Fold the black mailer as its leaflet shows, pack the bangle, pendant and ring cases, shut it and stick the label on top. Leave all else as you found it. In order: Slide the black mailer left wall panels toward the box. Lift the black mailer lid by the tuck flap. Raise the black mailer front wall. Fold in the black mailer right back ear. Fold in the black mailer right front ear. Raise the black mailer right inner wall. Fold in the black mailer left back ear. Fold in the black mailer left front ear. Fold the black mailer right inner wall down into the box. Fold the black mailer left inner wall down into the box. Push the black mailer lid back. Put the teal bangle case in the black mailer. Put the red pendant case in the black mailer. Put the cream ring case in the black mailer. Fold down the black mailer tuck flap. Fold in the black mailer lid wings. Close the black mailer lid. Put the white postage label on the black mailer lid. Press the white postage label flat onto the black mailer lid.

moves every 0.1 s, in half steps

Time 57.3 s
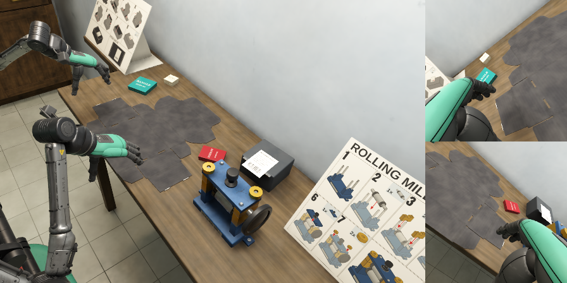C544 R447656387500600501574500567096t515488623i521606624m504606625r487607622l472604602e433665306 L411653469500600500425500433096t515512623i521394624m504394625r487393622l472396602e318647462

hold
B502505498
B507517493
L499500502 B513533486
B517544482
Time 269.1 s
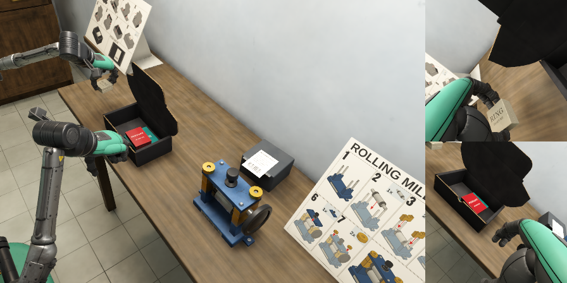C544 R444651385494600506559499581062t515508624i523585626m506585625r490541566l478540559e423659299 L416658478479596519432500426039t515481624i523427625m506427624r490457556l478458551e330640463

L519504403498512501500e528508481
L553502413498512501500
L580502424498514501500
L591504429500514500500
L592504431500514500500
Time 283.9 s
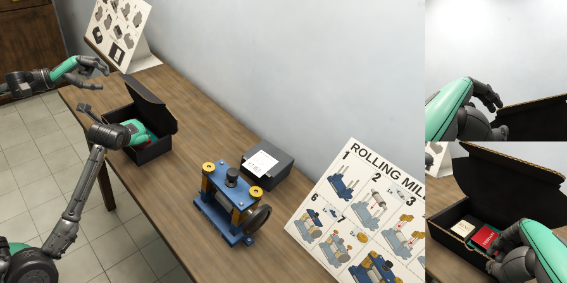C544 R447667424472590533561490578005t515535625i524556626m505553623r490543556l478542551e418670321 L425633452587549510463577448028t515475624i524432625m506431625r490459566l479461559e301667459

R500464500t500488499i500512499m501514501r500499503l500499503 L443500546464498511500
R514462490503506503500t500491500r500498506l501498506 L451500546462498511500e449466526
R536464473511518509500m501507501r500500504l500500504 L466504546462498511500e463468524
R554466459517526516500r500499502l500500503 L489512547462498511500
R563470452518528518500r500500502l500500502 L514522546462498511500
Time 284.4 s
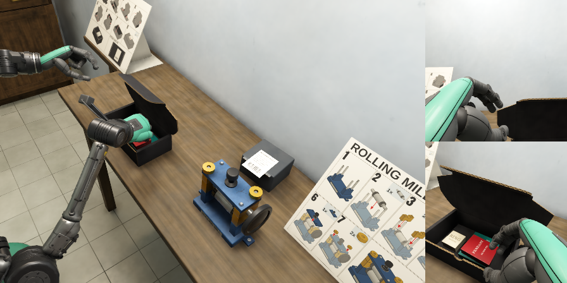C544 R452658420471586541570489571028t515525624i524568625m506568625r490541562l478540557e419669319 L415635463581558494457552426028t515475624i524432625m506431625r490459566l479461559e291661464

R563466452518528518500 L531526549463498509500
R563468452518530518500r500500502 L540530551463498509500
R562468456520530517500r500500502l501500501 L542532550461498510500
R562472465520530517500 L543532548462498511500
R564480483518530520500l500499501 L543534548464498511500
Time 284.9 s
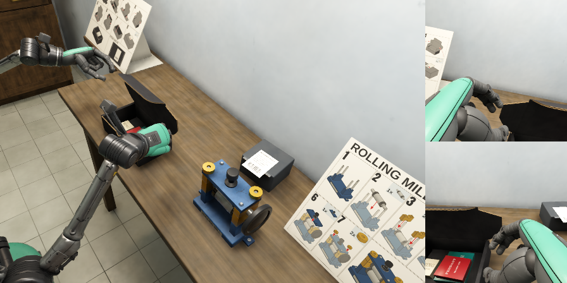C544 R468650409472573562587492549029t515525624i524568625m506568625r490541565l479540559e419670314 L425643475576560475455520413028t515475624i524432625m506431625r490459566l479461559e301660465

R568490505518530520500r500499501l500499501 L543534548467498510500e546486501
R567498522518528518500 L539536540473498508500
R565504531517526516500 L532536530483498505500
R555512531514522511500 L522530516
R540522530509516508500 L511514507498500501500
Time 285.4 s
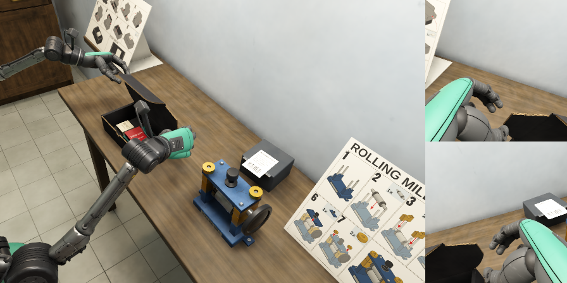C544 R485649414478559578596500528029t515525624i524568625m506568625r490540566l479539560e419669322 L434652483573558463455500411028t515475624i524432625m506431625r490459566l479461559e310658464

R523522520 L502502501
R509512510
hold
hold
R496500514500496500500 L499500490500494500500
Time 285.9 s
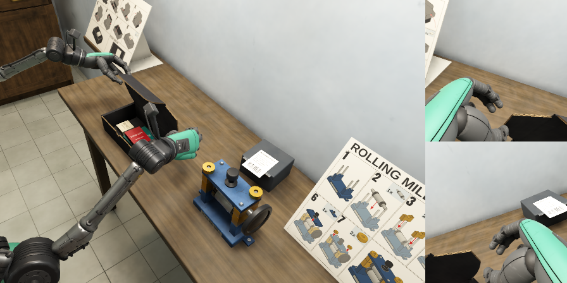C544 R488652417479557579597501525029t515525624i524568625m506568625r490540566l479539560e419669324 L434652483573558463455500411028t515475624i524432625m506431625r490459566l479461559e310658464

R493500527500494500500 L501498481500492500500
R488500535500492500500 L505498475500492500500
R484500532 L510498478
R479500529 L516500478
R479498527 L519498480
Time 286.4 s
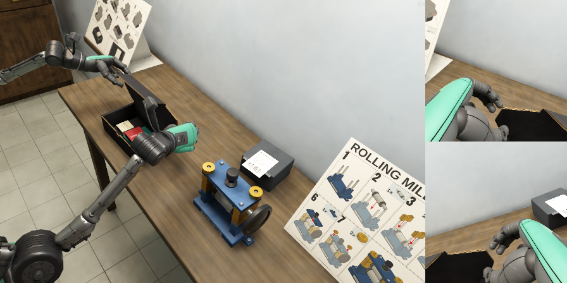C544 R485652424476557578596501529029t515525624i524568625m506568625r490540566l479539560e419668328 L436652479574558467459500409028t515475624i524432625m506431625r490459566l479461559e312660462

R484498517
L505498494
hold
hold
hold
Rt500506500i500496500m501495500 Lt500496500i500505500m500504500
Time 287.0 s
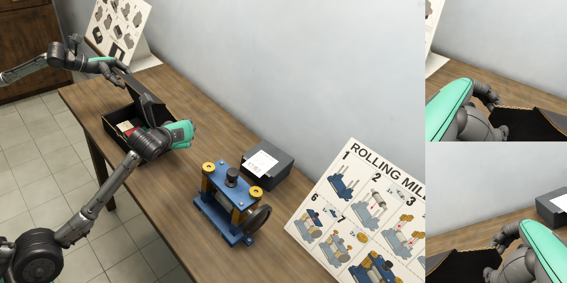C544 R483652426476557578596501529029t515525624i524568625m506568625r490540566l479539560e418668330 L438652477574558467459499409028t515475624i524432625m506431625r490459566l479461559e314660462

hold
Rm500495500 Lt500496500i500505500m500504500
Rt500505500i500496500m500495500 Lt500496500i500505500m500504500
Rt500504500m500495500 Li500505500m500504500
Rt500505500i500496500m500495500 Lt500497500i500506500m500504500
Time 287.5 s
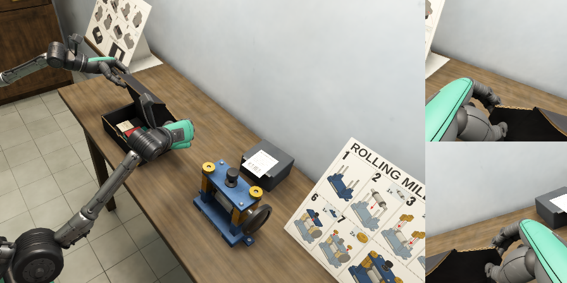C544 R483652426476557578596501529014t515532625i524562625m507560625r490540566l479539560e418668330 L438652477574558466459499409016t515469624i524439626m506437625r490459566l479461559e314660462

Rt500505500i500496500m500495500 Lt500496500i500506500m500504500
Rt500505500i500496500m500495500 Li500506500m500504500
Rt500505500i500496500m500497500 Lt500496500i500506499m500504500
Rt500500499i500496500m500500499 Lt500496500i500505499m500504500
Rt500500499i500496500 Lt499496500i500503500m500505500
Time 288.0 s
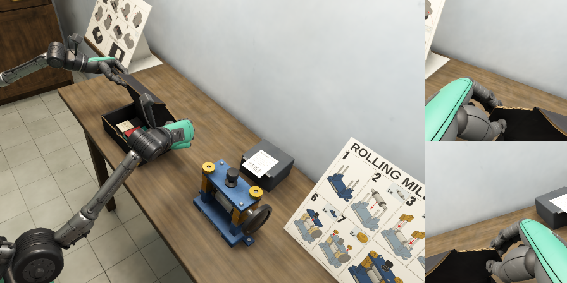C544 R483652426476557578596501529005t515537625i524557625m507557626r490540566l479539560e418668330 L438652477574558467459500409003t516464624i524448625m506443625r490459566l479461559e314660462

Ri500496500 Lt499496500m500499500
Ri500495500 Lt500497499i499501500m500501499
Rt500502500i499500500m500499500 Lt501493497i499503498m500503498r500500497l500500498
Rt500506498i499499499m499497499r500500499l500500499 Lt501490496i498505497m500507497
Rt501510497i499498498m499495498r500500497l501500497 Lr500500497l501500497
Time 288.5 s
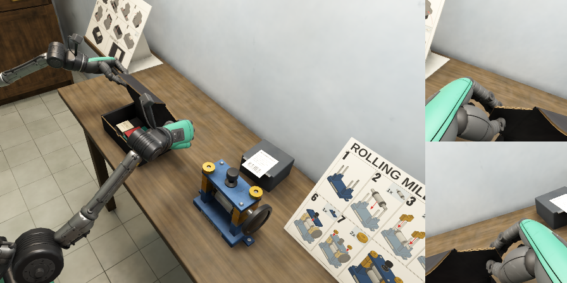C544 R483652426476557578596501529003t515537624i523553625m507557625r490540566l478539559e418668330 L438652477574558466459499409000t515462624i523449625m506444625r490459564l479460558e314660462

Rt501510496m499494497 Lt501490497r500500497
Rt501509497i499497499r500500497l501501497 Lr500500497l501499498
Rr500500497l501501497 Lr500500497l500500498
Lr500500497l500500498
Rr500500497l500500498
R499500498500502500500r500500497l500500498 L498500499500496500500r500499497l500499498
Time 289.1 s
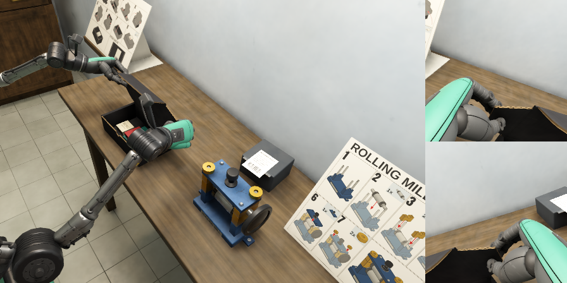C544 R483652426476557578596501529000t515539623i523552624m506557625r491540560l479540554e418668330 L438652477574558466459499409000t515461624i523449625m507444625r490460559l479460554e314660462

R493500496500514500500 L494500493500484500500
R483502493500530500500r499501498l500501498 L489502484500470500500
R476502490500538500500 L487502479500462500500t502491497r500499498l500499498
R475502493498540501500 L489502476500460500500e520516482
R474504495498538501500r500501499l500501499 L493502475500462500500
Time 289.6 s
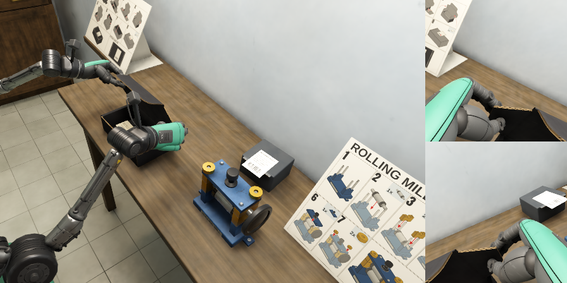C544 R480652425495557582600501506000t514539623i523552624m506557625r490541557l479541552e413674329 L436652474580558485482500402000t515461624i523449625m507443625r490458556l478459551e316664458

R473504500498536501500 L496502474500464500500
R470504503500532500500t502507498m500492497r500501499 L499502469500468500500i500504499m499508496r499499500
R469504507500528500500 L502502466500472500500
R467504510500520500500e482508516 L506502465500478500500
R469504514498514501500t502505499i499494498r500502499e493502511 L511502466500484500500i498507498
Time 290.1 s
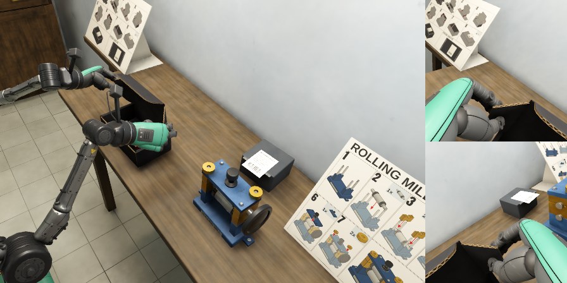C544 R475652424517557580598500479000t515541623i523554625m506556625r490542556l478542551e406678333 L435652469581557508509500400000t515459623i525447626m507445624r490457556l478458551e323666452

R472504519499510502500e502498506 L514502469501490502500
R475504520499508502500m500496498e504496507 L517502472501494502500m499504499
R478504523500504500500t500507497m500498499e501496510 L519502473498496501500
R479504521500502500500 L520504475i498508497m500501500
R479510513502498499500t498509497i498493497m500501501 L510510476499502498500
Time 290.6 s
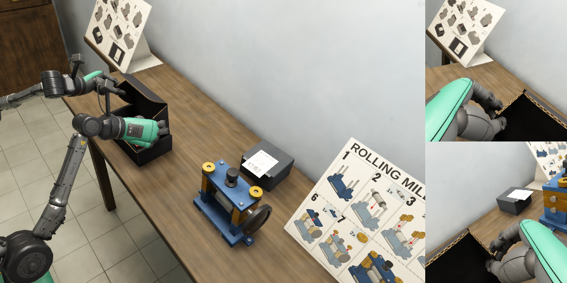C544 R470653427523557579596500471002t518538624i524556626m506553624r490543556l478542551e406678334 L437652464581557514517499402001t518461624i525444627m506448624r490457556l478458551e329666449

R480518502506496498500 L499518477503504495500t499491497i498510496m500499500
R479526498508496498500 L494524479502504493500
R480528497508496500500 L494526481500504492500
R483532499506496500500t498507498m500498499 L495528483500504492500t498492497m500501500
R487532498506496500500 L495532485500504494500
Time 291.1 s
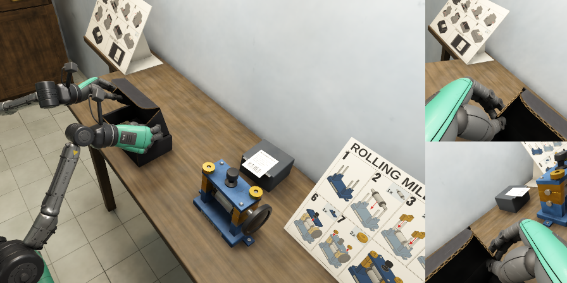C544 R466656425525551582596500471004t516539624i524559626m507556625r490543556l478542551e401682329 L434656461585551516518500402002t517461624i526442627m506446624r490457556l478458551e325670447

R489534497506496500500 L496534487500504494500e475514501
R491534497506496500500 L497534489500506494500
R493536496506496500500 L498536492500506494500i496513496
R495534497506496500500e471516481 L498534494501504496500
R498526501 L501524496
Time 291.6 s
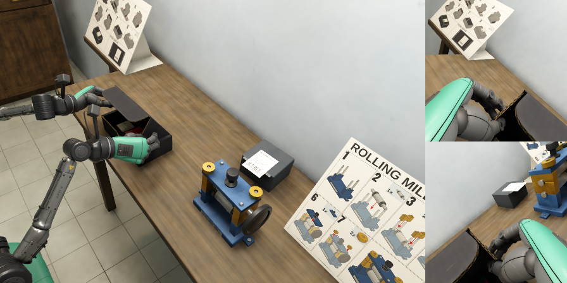C544 R464662423525545586596500471003t515539624i524558626m507556625r490543556l478542551e395687324 L432661459588544516517500402003t515462624i526442627m506445625r490457556l478458551e318674447

Rt500507497i498489496
L506510498
Lt502491497i496513495
R498508507
Lt501496499i498507498m500501500
L505506496t499500500i501500500m500499500
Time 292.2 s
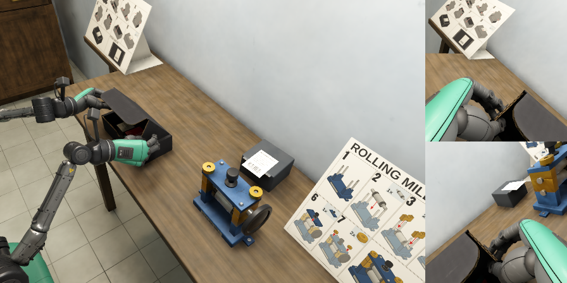C544 R464663422525544586596500472003t515538623i524557626m507556625r490543556l478542551e394687323 L431662459588544516518500402004t516462624i525442627m506445625r490457556l478458551e317674447

L503504497t500501500i500499500
L503502497t500502500i500498500m500498500
L498498492t500502500i499498500m500497500
L485496484t500503500i499498500m500497500
L474496476t500509500i500491498m500491500r500501502l500501503
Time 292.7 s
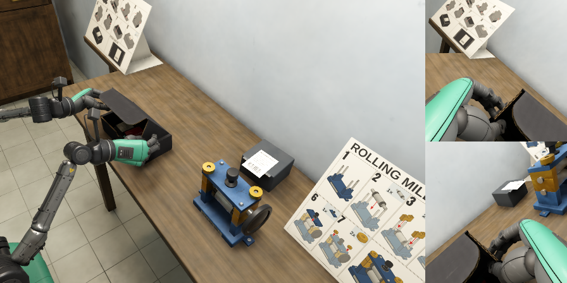C544 R464663423525544586596501472002t515538623i524556625m507555625r490543556l478542551e394687323 L429662457588545515517500401012t515466624i525437628m506441625r490457556l478458551e317675447

Rt501508498i498488496 L469494474500502500500t500514500i499488497m500487500r500502506
L461490489t500518500i499480496m500483500r500501505l501502506e470502511
L447486518t500519500i498484499m500483500e451494525
L440478543499506504500t500512500i499492500r500500502l500500503e438486537
Ri497490496m500501500 L442470557499512511500t500505500r500500502l500500502e434476545
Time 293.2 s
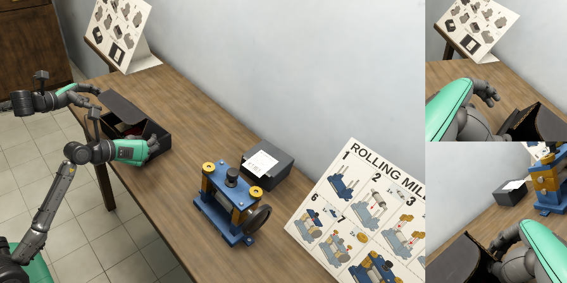C544 R464663423525544586596501472002t515538624i524555626m507554624r490543556l478542551e394687323 L417658459588546512514500401056t515489624i524417625m506419625r490459562l478460557e307675451

L458460554499520517500i500501501e449464547
L478448544500526521500r500500502e472454546
Rt501507498i498490496m499497498 L497438530501530523500l501500501e501448544
L509432516501532525500i500501500r500500502
L519430507499532525500r500501501l501500501
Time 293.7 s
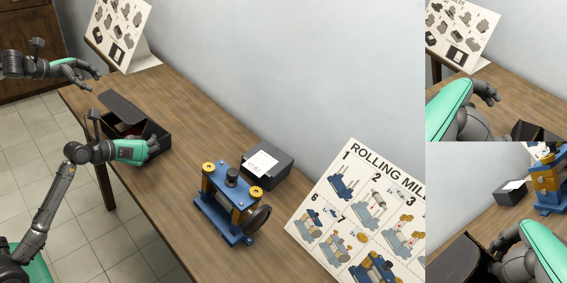C544 R464663423525544586596501472002t516538624i524555626m506553623r490543556l478542551e394687323 L414645467578562492490501401056t515488624i524418626m506418625r490459565l479461559e302664462

R501504502500498500500 L525430501499532525500
L531440493499532525500r500501501
L540452482499532525500
L550468471499532525500
L558478464501532525500
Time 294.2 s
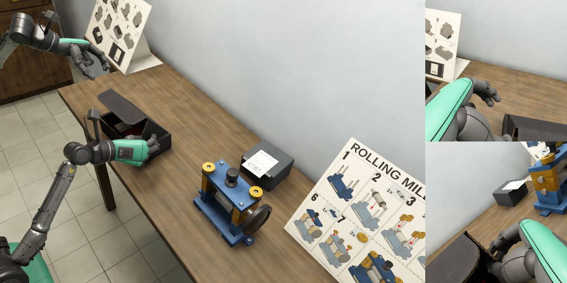C544 R464663423525543587596500472002t516538624i524555625m506553623r490543556l478542551e394687323 L423633462558577473463495407055t515488624i524418625m506418625r490460566l479461559e318651465

L561484459501530525500
R499504502 L562488456501530525500
Rt500508497m500499500 L562496454499530525500
L562506450499530523500
L562514448501530523500e561454467
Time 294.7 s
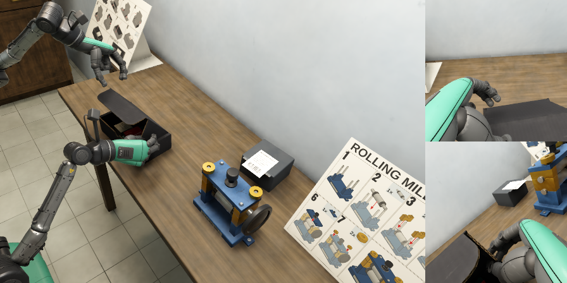C544 R464663423525544586596500472002t516538624i524555625m506553623r490543556l478542551e394687323 L437633450530587461442485420055t515488624i524418625m506418625r490460566l479461559e337639459

L561522444501532523500e555446467
L559526445501532523500e554442463
L561526444501530523500
L548522457499522519500
L526510475501512510500
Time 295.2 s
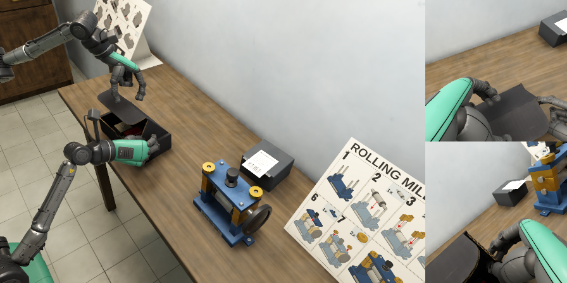C544 R464663423525543587596501472002t516537624i524555625m506553623r490543556l478542551e394687323 L450639437503590457428472436055t515488624i524418625m506418625r490460566l479461559e352626448

R499504502
hold
hold
Rt500506498i498493497m500500501 L498514501499496502500
Rt500502499i499498499m500500501 L496528499499494504500
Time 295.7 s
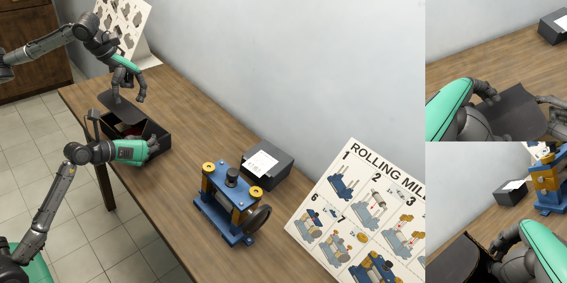C544 R464663423525544587596501472002t516537624i524555625m506553624r490543556l478542551e394687323 L449640437502591458429472435055t515488624i524418625m506418625r490460566l479461559e353625446

R499502502t500499500i500501500m500501500 L494532500502494506500
Rt500499500i500501500m500501499 L494524500506496507500
R498498501t500498500i500502500m500502499 L496516499508500506500
R498496499t500497500i500502500m500503500 L497510497510502505500
R490494486t500494500i500507500m500507501r500499501l500499501 L499506496509502503500
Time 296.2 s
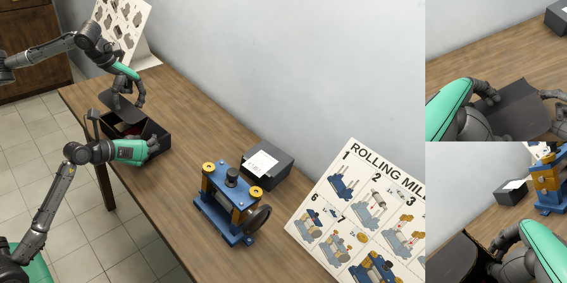C544 R463663423524544587596501473008t516534624i524558625m506556623r490543556l478542551e394687323 L448645437499593463431473433056t515489624i524418625m506417625r490460566l479461559e353627446

R480494477t499488501i500513500m500513502r500499502l500500503 L499506496512502505500
R474494468t499484501i500516500m500518502r500498506l500499503 L499506496512502505500
R478492467t499481501i500517500m500519501r500499504l501498506 L497504497512502505500t499499501
R499488454t500487500i500513500m500515500r500498506 L497504497511502503500m500502501
R521484446498496501500r500499505l500500503 L499504496513504502500
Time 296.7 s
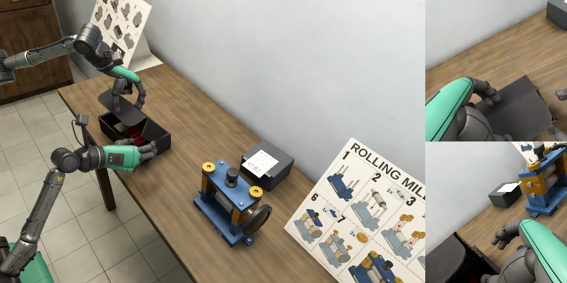C544 R460661414524544586596501473052t515513625i524580625m506580625r490540563l479539557e391689317 L448646436496596473431478431056t515489625i524418625m506417626r490460566l479461559e354626445

R534484452494490500500l500500502e534482452 L499504496513504502500
R533490469489482499500 L499506496512502505500m500502500
R528494488485472500500r500500501 L499506496512502505500
R525496501484466501500l500500501 L499506496511502503500t499500499m500502499
R523496508481464499500 L499504498507502502500
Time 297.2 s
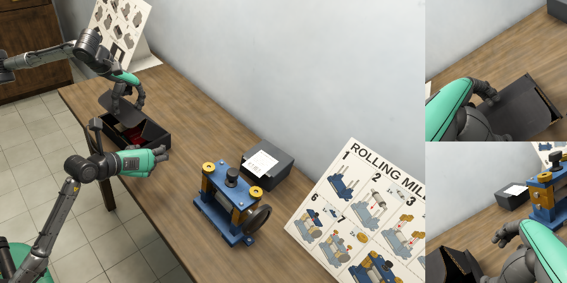C544 R467660409506554584600499493056t515512624i524582625m506582625r490540566l478539559e402683307 L448647436493598483430483431055t515488625i524418625m507418625r490460566l479461559e355625444

R524498510481464499500
R522498510481464499500
R520498511481464499500 Lm499501500
R514498512481464499500
R509498516481464499500 L498500501
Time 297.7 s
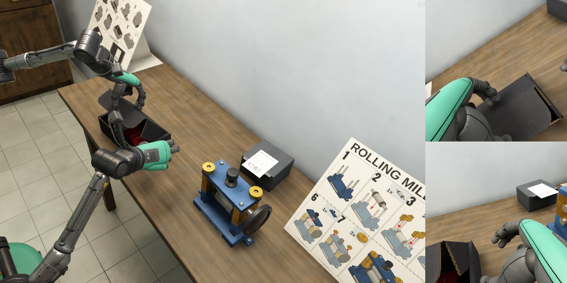C544 R471660411482567572597500525056t515512624i524582625m506582625r490540566l478539560e415672306 L448647436492598484430483431056t515489624i524418625m506418625r490460566l479461559e355625443

R506500521483464499500 Lt499499500
R502502522481464499500
R501502523481464499500 Lm500501500
R501502523481466499500
R501502525481466499500
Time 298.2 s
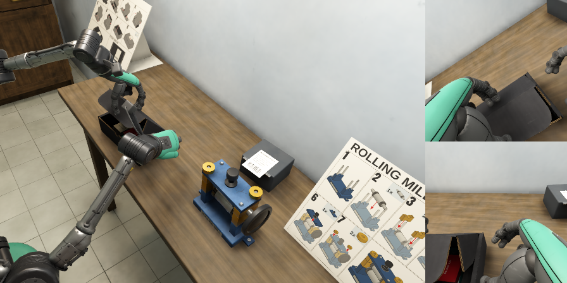C544 R471661416463577552585506553056t515512624i524582625m506582625r490540566l478539560e424663314 L448647436492598484430483431056t515489624i524418625m506418625r490460566l479461559e355625443

R499502523483466499500
R499500517489478499500
hold
Lt499499501
hold
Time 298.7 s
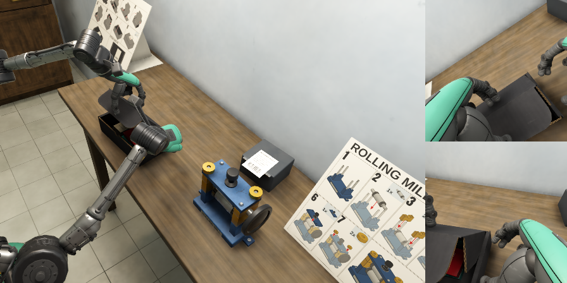C544 R471662418457581541578509562056t515512624i524582625m506582625r490540566l478539560e427658321 L448647436492598484430483431056t515489625i524418625m506418625r490460566l479461559e355625443

R499498498500500500500
hold
hold
R494506508
R488512514 Lt499500499m501501500
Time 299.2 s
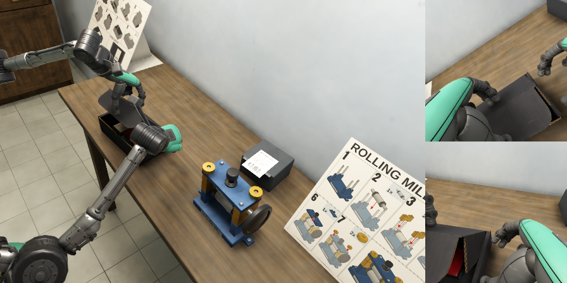C544 R470662419457581541577509563056t515512624i524582625m506582625r490540566l478539560e427658321 L448647436492598484430483431055t515488625i524418625m506418625r490460566l479461559e355625443

R484516517500498500500
R486514517 Lt500500499
R491514511
R493514506
R496512501
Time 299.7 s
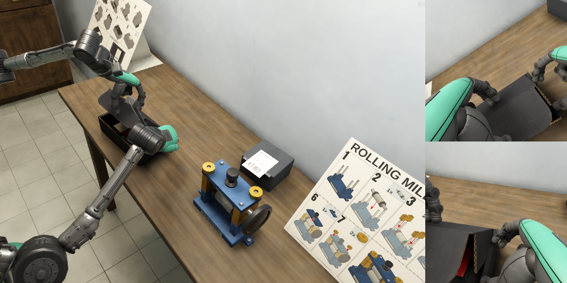C544 R468666421457581541577509563056t515512624i524582625m506582625r490540566l478539560e425660322 L448647436492598484430483431056t515489624i524418625m507418625r490460566l479461559e355625443

R498512501 L499502498502500499500m499501500
R498514501 L499510498510500499500
R497516503 L499518498517500501500m499501500
R497516503 L502522499516500499500
R497516503 L506524505511500497500t500499501
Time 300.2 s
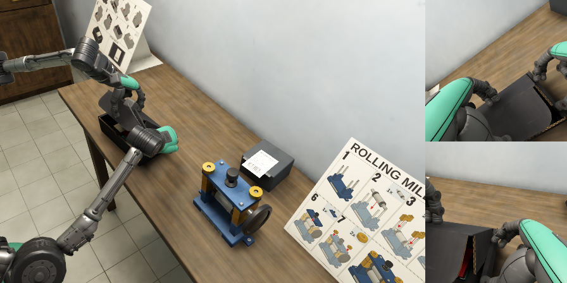C544 R468666421458580542577508563056t515512624i525582625m506582625r490540566l478539560e425661322 L448649436493600493429491430056t515489624i524418625m506418625r490460566l479461559e355626443

L509524510507500496500
Ri498500500 L512524511502500499500
L512522513499500502500t500497500
L513522515495500506500t500499500
Rt499500500 L513520515493500506500t501494500i500503500m500503500r500500499l500500499e508492491
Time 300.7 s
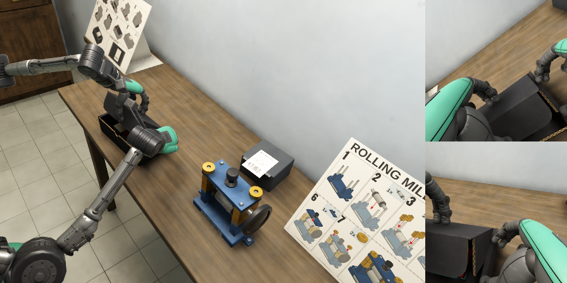C544 R468666421458580542577508563056t516512624i524582625m506582625r490540566l478539560e425661322 L450654438492599493430490430059t515492625i524418625m506418625r490460566l479461559e355627442

L512520511t501491500r500500497l500500498e505488496
Rt498499500 L506520505503500497500l500500497e495496510
L498524499511500488500r500500497e481510527
L491526492516500485500r500499498l500499498e474526531
L488528489518500482500r500499498l500499498e474530531
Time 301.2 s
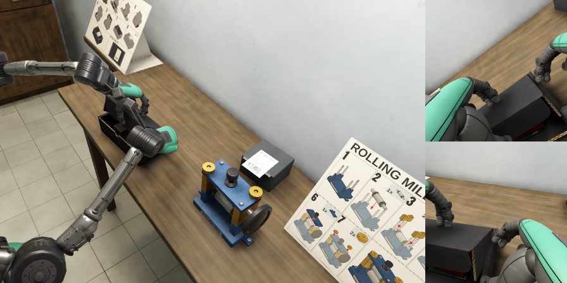C544 R468666421458580542577508563056t516512624i524582625m506582625r490540566l478539560e425661322 L450657438500600501429500430054t515489625i524420625m506419625r490460562l478460556e353627446

Rt498499500i499499501 L486528489518500482500m500502500r500499497l500499498
L486528488518500482500t500496500l500500498
L486528488514500485500t500498500i500501500m500502500
L488526487513500488500t500499500i500501500l501500500
Rt501500500 L491520490508500493500t500496500r500500501l501500501
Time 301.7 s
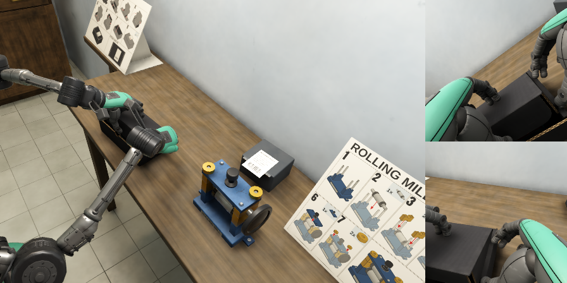C544 R468666422458580542577507563056t514511624i524581626m506582625r490540566l478539560e425661322 L447662435515598516431521431061t515491625i524416626m506414625r490459560l478460554e348633451

Lt500492499i499505499m500507499
Ri499501500
Lt500492499i499506500m500509499r500500501l500500501
Rt501501500 Lt500493500
Lr500500501
L499506498497500503500t500497500i500503500m500505500
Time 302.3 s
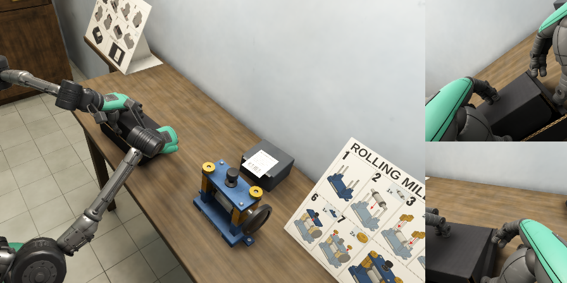C544 R468666421458580542577507563056t514511624i524582626m506582625r490540566l478539560e425661322 L447662435515597517431523431060t515490625i524416625m506414625r490459562l478460556e347634451

L499506496493500506500t500500499i500500499m500499500r500500499
Rt501501500 L496506495t500501500i500499500r500500499l500500499
L496504493493500506500t500501500i500499500m500499500
L495504491493500506500t500502500i500499500m500499500
Ri499501500 L497504490492500509500t500503500
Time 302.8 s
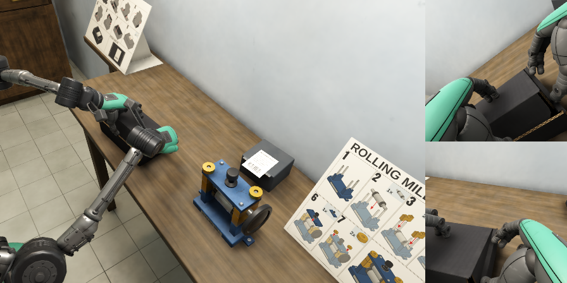C544 R468666421458580542577507563056t514511624i524582625m506582625r490540566l478539560e425661322 L446662434512598513430517430069t515493624i524410625m506407625r490459561l478460555e348634451

L497504490492502507500t500506500i500497500m500497500r500500502l500500502
L497502490492502507500r500501503
Rt502501500 L497504489493502506500i500499501m501500500r500501504
L497504489493500506500i500502501r500500502l501500502
L497508490493500506500m501504500r500500502
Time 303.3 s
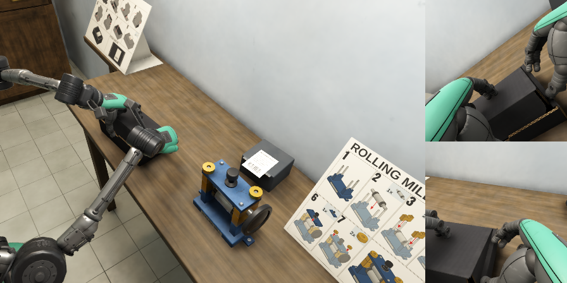C544 R468666421458580542577507563056t515511624i524582625m506582625r490540566l478539560e425661322 L445662432508599508430511429081t515498624i523403625m506400625r490460564l478460557e349633450

L497514490i500506501m501506500
L497520490i500507501m501508500l500501501
L495524491499502502500i501508501m501509500r500500501
Rt501501500 L496524493i501508501m501509501
L496524495m500508501l500500501
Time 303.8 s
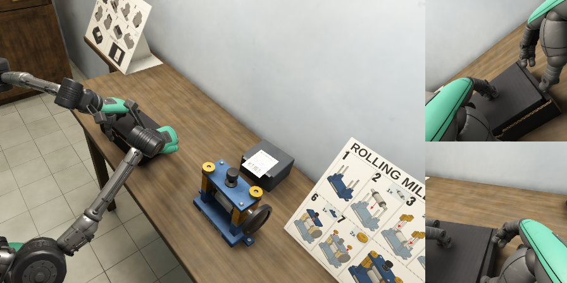C544 R468666421458580542577507563056t515511624i524582625m506582625r490540566l478539560e425661322 L444665430507599508430510430076t515498624i524409626m507406625r490460566l478461559e348635450

L499520496i500505501
L499520496m499505500
L499516498i500502500
Li500502500
L500510500i500501500
Lm500501501
hold
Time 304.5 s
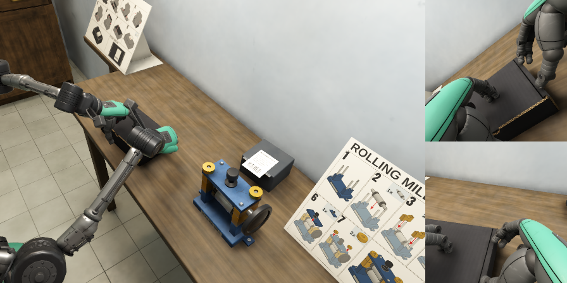C544 R468666421458580542577507563056t515512624i524582625m506582625r490540566l478539560e425661322 L443667430507599508429511430074t515498624i524410626m506408625r490460566l478461560e348636450

R497512503t501504500i499498500m500497500 L500508500t500497500m500505500
R497498503t500509500i500492500m500492500 L499492502t500491500i500506499m500509500
R499478502t500512500i500488500m500488500 L499472502t500488500i500510499m500512500e501480504
R501454496496498501500t500510500i500488500m500489500 L493446511500500500500t500488500i500510500m500512500
R501438483497496497500t500503500i500495500m500495500 L484430517503498497500t500489500i500512500m500512500
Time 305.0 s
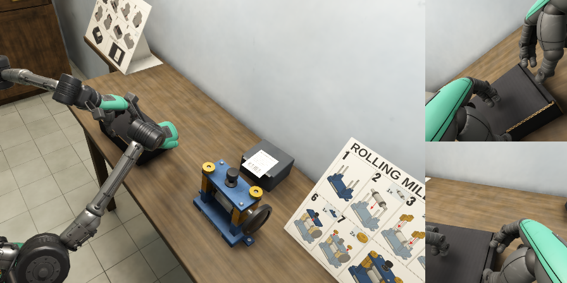C544 R468661421457581540577509564032t515523624i524571625m506570625r490540566l478539560e426659323 L443661431507599508429510430050t515485624i524420625m506421625r490460566l478461560e348633451

R491442463495492489500t500502500i500497500m500498500 L473430535512492490500t500490500i500511500m500510500
R478454446490488482500t500505499i500497500m500497499 L467438550519488486500t500492500i500505500m500505500
R465466433487482477500t501519495i499490498m500490497r500500498l501500498 L464448561526484482500t500498500i500504500m500503500
R457476427484478475500t500501500i500499500m500499500r499500500l501500500 L461454564527482479500t500501500i500501500m500501500e463480536
R454482422484476474500m500503501r500500501 L461456566529480479500t500495499i499505499m500504499r500500499l501500499
